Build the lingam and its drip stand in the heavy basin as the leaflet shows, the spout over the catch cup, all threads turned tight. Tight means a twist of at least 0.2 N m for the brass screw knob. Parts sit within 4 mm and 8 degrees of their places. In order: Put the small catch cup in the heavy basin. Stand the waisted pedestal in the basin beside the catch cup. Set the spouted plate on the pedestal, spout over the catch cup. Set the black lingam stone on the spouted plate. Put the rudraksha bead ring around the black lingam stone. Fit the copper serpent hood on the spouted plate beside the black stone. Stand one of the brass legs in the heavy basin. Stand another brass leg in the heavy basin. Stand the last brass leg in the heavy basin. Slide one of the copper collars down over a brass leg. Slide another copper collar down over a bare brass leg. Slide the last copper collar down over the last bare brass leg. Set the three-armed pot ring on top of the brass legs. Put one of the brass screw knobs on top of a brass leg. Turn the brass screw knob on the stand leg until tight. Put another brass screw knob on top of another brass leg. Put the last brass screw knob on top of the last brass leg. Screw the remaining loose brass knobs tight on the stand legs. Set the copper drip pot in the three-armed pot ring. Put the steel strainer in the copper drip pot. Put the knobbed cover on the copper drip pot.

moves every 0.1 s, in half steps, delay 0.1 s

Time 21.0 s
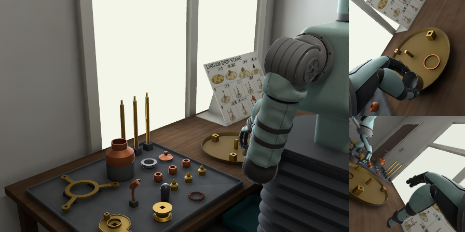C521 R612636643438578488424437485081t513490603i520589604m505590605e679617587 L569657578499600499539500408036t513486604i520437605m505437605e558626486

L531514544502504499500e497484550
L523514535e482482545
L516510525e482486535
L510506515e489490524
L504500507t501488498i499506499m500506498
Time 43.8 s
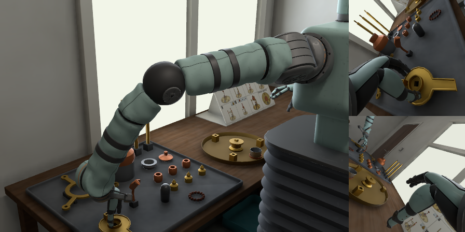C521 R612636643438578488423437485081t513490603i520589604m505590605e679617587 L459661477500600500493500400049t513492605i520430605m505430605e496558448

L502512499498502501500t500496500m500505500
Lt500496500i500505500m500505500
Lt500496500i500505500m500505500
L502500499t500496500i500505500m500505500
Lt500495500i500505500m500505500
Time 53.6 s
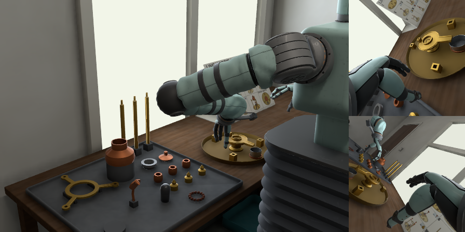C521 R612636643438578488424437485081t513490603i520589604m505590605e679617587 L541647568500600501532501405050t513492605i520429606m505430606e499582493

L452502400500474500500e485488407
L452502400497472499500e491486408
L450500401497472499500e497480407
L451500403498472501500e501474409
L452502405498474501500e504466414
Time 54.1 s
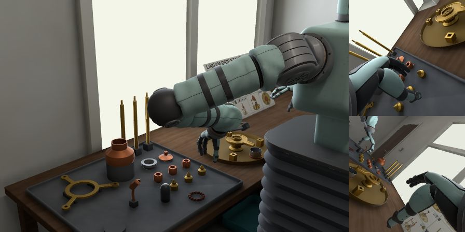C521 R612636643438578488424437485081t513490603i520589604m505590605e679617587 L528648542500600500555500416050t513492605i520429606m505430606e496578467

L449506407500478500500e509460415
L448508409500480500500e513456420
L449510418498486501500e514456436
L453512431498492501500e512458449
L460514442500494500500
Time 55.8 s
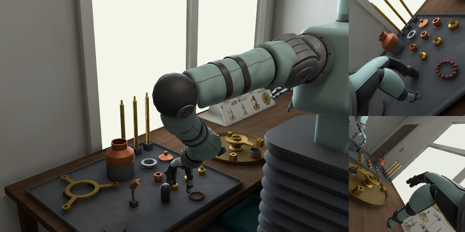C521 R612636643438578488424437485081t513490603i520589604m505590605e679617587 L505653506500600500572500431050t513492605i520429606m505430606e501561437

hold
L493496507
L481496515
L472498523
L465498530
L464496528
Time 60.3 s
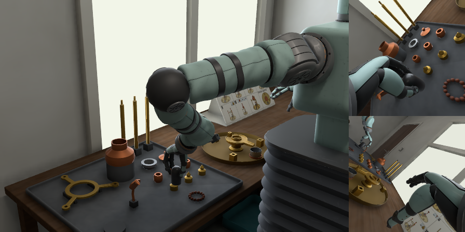C521 R612636643438578488424437485081t513490603i520589604m505590605e679617587 L504647518500600500569500428025t513481604i520443605m505444606e498560444

L575486564500512500500
L563492578500512500500e487550582
L555494586499512498500e492546594
L552494591500512500500e497542595
L549494590502512499500e505536597
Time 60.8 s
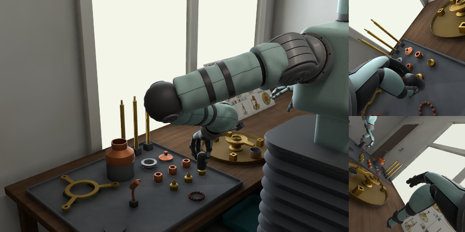C521 R612636643438578488423437485081t513490603i520589604m505590605e679617587 L523644537500600500560500420025t514481605i520443605m505444605e495573463

L549494590502512499500e511532595
L550494589500512500500e518528593
L550494589500512500500e522522593
L548494588503512501500e527516590
L548496588503512501500e530512588
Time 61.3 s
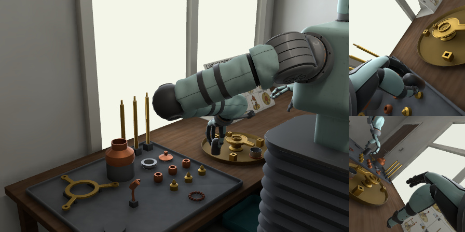C521 R612636643438578488423437485081t513490603i520589604m505590605e679617586 L537644562500600499550499414025t514481605i520443605m505444605e499582490

L548494588502512499500e535506584
L548494588502512499500e541502581
L547494587502512499500e546500578
L545496585503510501500e550500573
L543500577503508501500e551502564
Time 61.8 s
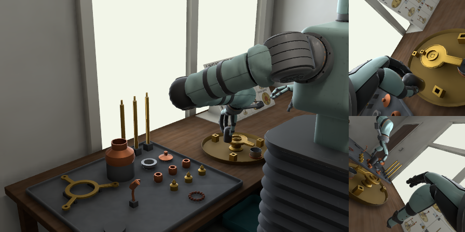C521 R612636644438578488423437485081t513490603i520589604m505590605e679617586 L550644588500600499540499408025t514481605i520443605m505444605e509583513

L538506566502506499500e548504552
L531512551502504499500e545506540
L522514538e538506530
L516510525
L510508515
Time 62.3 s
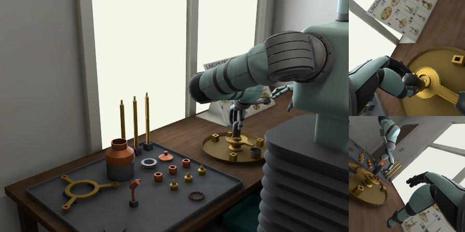C521 R612636644438578488424437486081t513490603i520589604m505590605e679617586 L561647605500600499536499407025t514481605i520443605m505444605e523584527

L503502505
hold
hold
hold
hold
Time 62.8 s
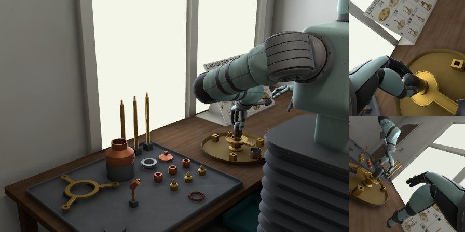C521 R612636643438578488424437485081t513490603i520589604m505590605e679617586 L562648608500600500536500407025t514481605i520443605m505444605e525585529

L498496497
hold
hold
hold
L498502497
L496506498
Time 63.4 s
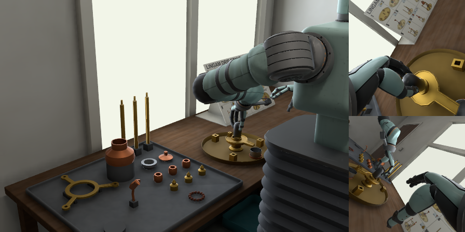C521 R612636643438578488424437485081t513490603i520589604m505590605e679617586 L562648608500600500536500407025t514481605i520443605m505444605e525585529

L498504497
L499502498
L499504498
L501506497
L501506497
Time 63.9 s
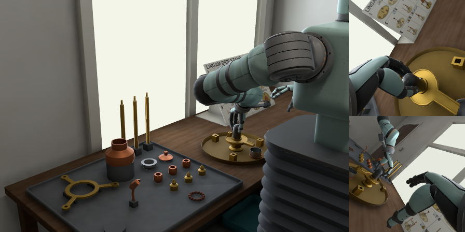C521 R612636643438578488424437485081t513490603i520589604m505590605e679617586 L561651608500600500536500407025t514481605i520443605m505444605e525586528

hold
L500500496
hold
L501498497
hold
Lt501484496i498508498m500508497
Lt500495499i499503499m500503499
Lt500501500i500499500m500499500
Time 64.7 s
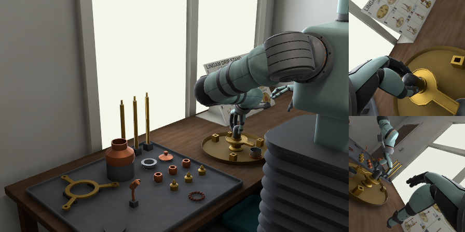C521 R612636643438578488424437485081t513490603i520589604m505590605e679617586 L561652608500600500536500407026t513482605i520442605m505444606e526587528

Lt500501500i501499500m500499500
Lt500501500i500498500m500498500
Lt500502500i500498500m500498500
Lt500505500i500494500m500493500
Lt500507499i500492500m500490499
Lt500505500
Lt499502500m500496500
hold
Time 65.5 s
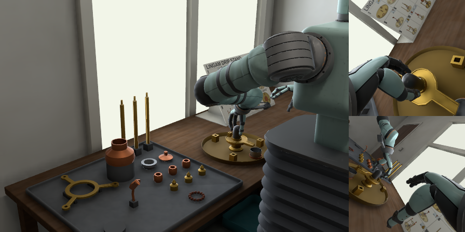C521 R612636643438578488424437485081t513490603i520589604m505590605e679617586 L561652608500600500536500407043t513489604i520434605m505433605e526587528

hold
L501484497
L501466497
L500448496
L498438489t500502500i500498500m500498500e477470501
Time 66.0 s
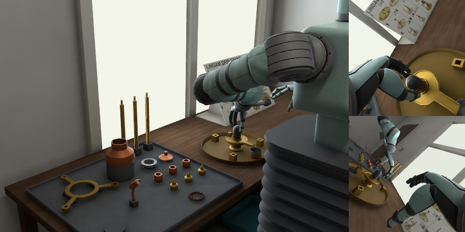C521 R612636643438578488424437485081t513490603i520589604m505590605e679617586 L561647608500600500536500407044t513489604i520433605m505432605e525585528

L487452465t500508500i500492500m500492500e464474485
L474474441t500510500i500489500m500489500
L463496421m500492500
L458510410
L458518406t500502500
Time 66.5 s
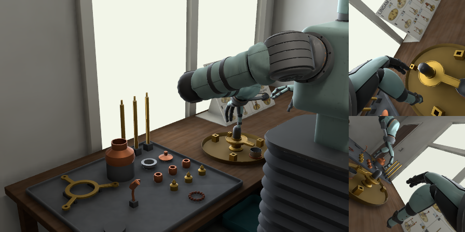C521 R612636643438578488424437485081t513490603i520589604m505590605e679617586 L555640594500600500536500407064t512499605i521422605m505422606e514581520

L459520407e453502423
L459520407e457496423
L458518406e462496415
L458518406e467494412
L458520406e473490410
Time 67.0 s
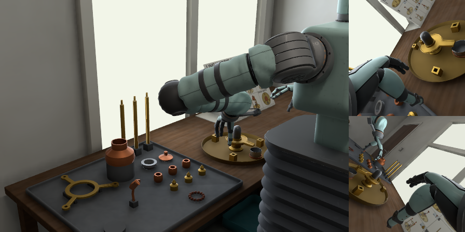C521 R612636644438578488424437485081t513490603i520589604m505590605e679617586 L543645569500600500536500407066t512500605i520421605m505422606e501582498

L459520407e479486409
L459518407e482480407
L459518407e488476408
L457518408e493472409
L457522411e500472412
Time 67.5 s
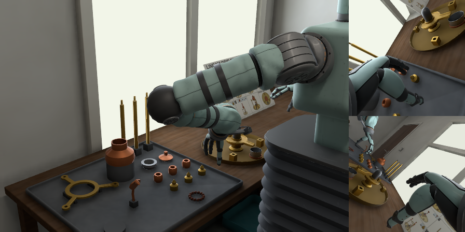C521 R612636643438578488424437485081t513490603i520589604m505590605e679617587 L532650544500600500536500407066t512500605i520421605m505422606e496578472

L460526416500500500500e505474423
L462532427e507478438
L466534441
L472530454
L477526465
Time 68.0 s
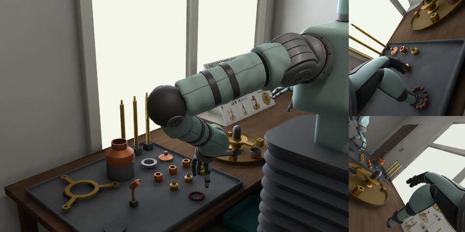C521 R612636643438578488424437485081t513490603i520589604m505590605e679617587 L521659524500600500536500407066t512500605i520421605m505422606e497571452

L484520475
L492514484
hold
L501498497
hold
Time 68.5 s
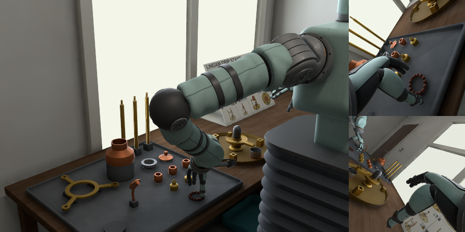C521 R612636643438578488424437485081t513490603i520589604m505590605e679617587 L518664519500600500536500407066t512500605i520421605m505422606e499572448

hold
hold
hold
L501498502
hold
L503496501
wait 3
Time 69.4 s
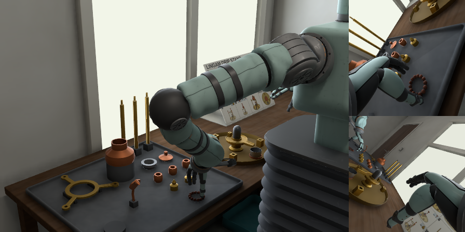C521 R612636643438578488424437485081t513490603i520589604m505590605e679617587 L518664520500600500536500407066t512500605i520421605m505422606e499572448

L502512499
L502524499t500497500i500504500m500502500
L501524497t500495500i500506500m500505500
L501520497i500506500
Lt500495500i500506500m500505500
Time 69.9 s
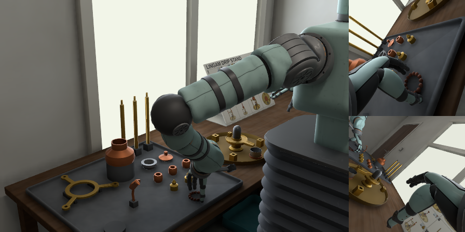C521 R612636643438578488424437485081t513490603i520589604m505590605e679617587 L518669519500600500536500407059t512497605i520426605m505425606e499575449

L500500500t500496500i500506500m500505500
Lt500496500i500506500m500505500
L501500497t500496500i500505500m500505500
Lt500501500i499500500m500505500
Lt500501500m500505500
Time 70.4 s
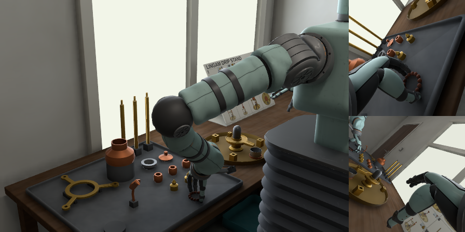C521 R612636643438578488424437485081t513490603i520589604m505590605e679617587 L518669520500600500536500407049t512493605i521432605m505429605e500576449

Lm500505500
Lm500505500
Lm500502500
Lt500495500i500502500
Lt501490500i500504500m500503500
Lt501487499i500506500m500505499
Lt501489499
Lt500489499i500506499m500507499
L501498497i500507499
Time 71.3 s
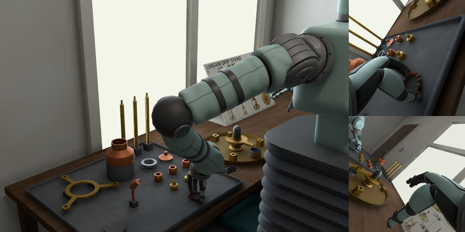C521 R612636643438578488424437485081t513490603i520589604m505590605e679617587 L518669520500600500536500407047t513491604i520433605m505432605e500576449

L501484497
L501468502e491476501
L509454513500502500500e486470511
L518446529500506500500
L530450554500510500500
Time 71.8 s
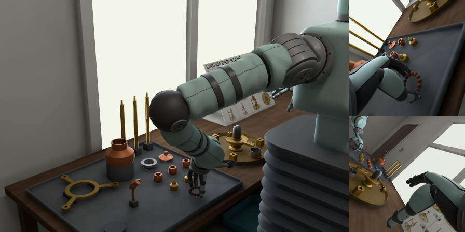C521 R612636643438578488424437485081t513490603i520589604m505590605e679617587 L519664521500600500535500406046t512492604i520434605m505433605e498572450

L541458574500512500500
L544464583500514500500
L545468588500516500500e488510589
L544470590500516500500e491504596
L544472590500516500500t502488499i499505500e498502597
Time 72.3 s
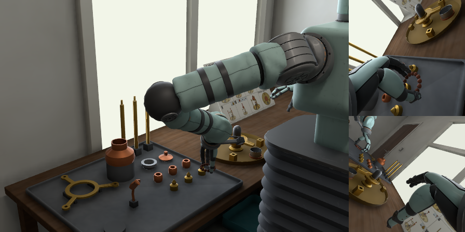C521 R612636643438578488423437485081t513490603i520589604m505590605e679617587 L529653541500600500524500403046t512492604i520434605m505433605e494573467

L544474590500516500500e504502595
L544476590502514499500e510498596
L544476590502514499500e515492597
L543474592500516500500e522488593
L543474592500516500500e528484591
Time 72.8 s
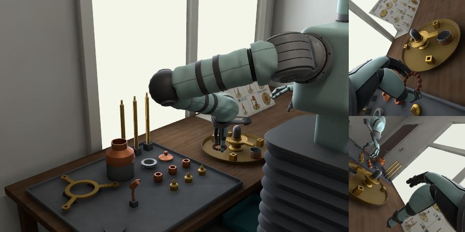C521 R612636643438578488423437485081t513490603i520589604m505590605e679617586 L541647567500600500509500400046t514492604i520433605m505433605e496573494

L543476589502516499500e533482588
L541478585503514501500e536482581
L541480581503512501500t499489499i499506499
L539488575502508499500
L535496565502504499500
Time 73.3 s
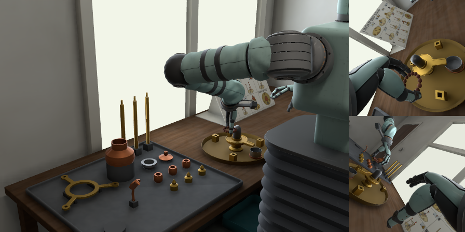C521 R612636644438578488424437486081t513490603i520589604m505590605e679617586 L553642592500600499495499400046t513492604i520433605m505433605e506568518

L530502554
L525504543
L518502529
L512500518
hold
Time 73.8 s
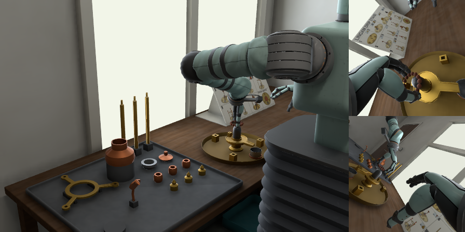C521 R612636644438578488424437486081t513490603i520589604m505590605e679617586 L561642607500600499493499400046t512492604i520434605m505433605e516569530

hold
hold
L501498497
hold
L502502499501500502500
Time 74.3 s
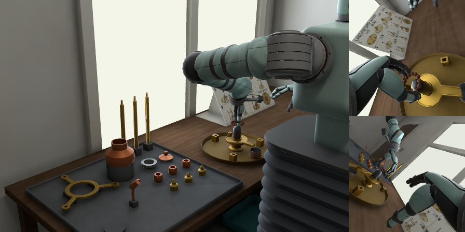C521 R612636643438578488424437485081t513490603i520589604m505590605e679617586 L562643608500600500493500400046t512492604i520434605m505433605e518570531

L503512498502500506500
L503516498502500506500
L502510499
L501506497
L501510497e505500504
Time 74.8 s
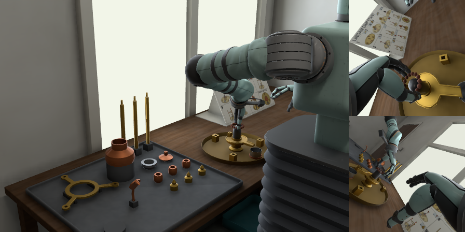C521 R612636643438578488424437485081t513490603i520589604m505590605e679617586 L562646608497600501493500400046t512492604i520434605m505433605e519572531

L501514497t501488500e508504505
L501518497
L501522497
L498524497
L500522496
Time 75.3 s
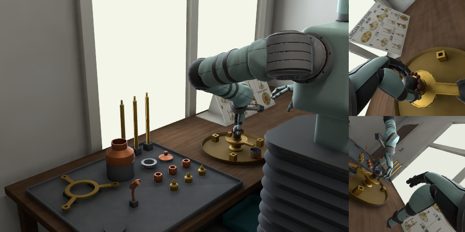C521 R612636643438578488424437485081t513490603i520589604m505590605e679617586 L562652608497600501493500400046t512492605i520434605m505433605e521575531

L501518497
L501512497
L499508498
L501504497
hold
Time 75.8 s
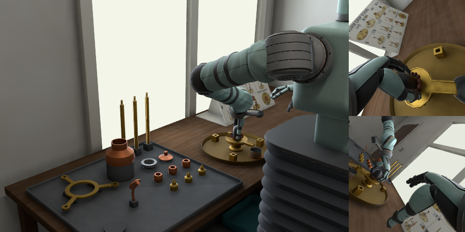C521 R612636643438578488424437485081t513490603i520589604m505590605e679617586 L562656608497600501493500400046t512492605i520434605m505433605e523579531

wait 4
L498498497
hold
L500498496
hold
hold
Lt501491499i500504500m500504499
Lt500497500i500501500m500501500
Lt500501500i500499500m500499500
Lt500501500i500499500m500499500
Lt500502500i500498500m500498500
Lt500502500i500498500m500498500
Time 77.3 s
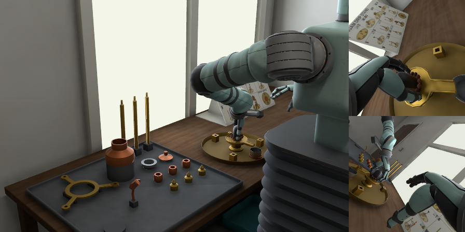C521 R612636643438578488424437485081t513490603i520589604m505590605e679617586 L562657608497600501493501400051t513494605i520432605m505431605e523579531

Lt500505500i500494500m500494500
Lt500504500i500493500m500494500
Lt500501500
hold
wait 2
R496496498t500501500m500499500 L501482497
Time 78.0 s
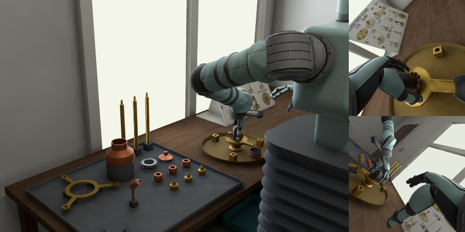C521 R612636643438578488424437485081t513490603i520589604m505590605e679617586 L562657608497600501493501400060t512497605i520424605m506425605e523579531

R493496497 L500464496
R489498498 L498444497
R487498499 L498428497t500499500i500503500m500503500
R484498498 L490418488t500493500i500509500m500508500e469442496
R482498498501498502500 L479420475502498496500t500490500i500512500m500512500e458442482
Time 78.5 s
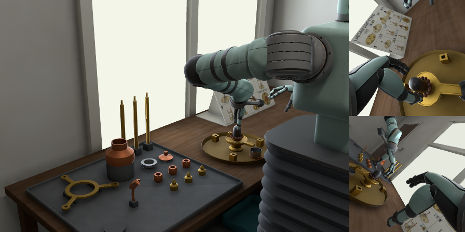C521 R609637644438578488424437485081t513491603i520589604m505589605e677618587 L562643607497600501493501400058t513496605i520426605m506426605e519572531

R478498500 L461444451507494493500t500490500i500512500m500512500
R474498500 L443474430511490488500t500490500i500511500m500512500
R470498498502500499500 L432492418512488485500t500490500i500505500m500505500
R468498499 L430500414512488485500t500498500i500501500m500501500
R468498499 L432502413515488486500t500496499i500504499m500504499e452518381
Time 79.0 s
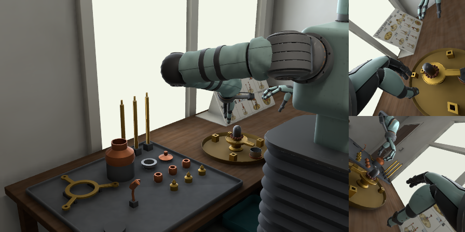C521 R602637644438578488424437484081t513491603i520589604m505589605e673618589 L548633592506599510502510401028t513482605i520441605m506441605e502567513

R465498501501498502500 L433502415515488486500i500502500m500502500
R463500502 L433504415513488487500t500497499i500501500m500501500
R463500502 L431504416512488485500t500493499i499502500m500502499
R462500501503500501500 L431504416514488484500t500501500i499500500m500501500
R462500501 L432504413515488486500t500497500i500502500m500502500
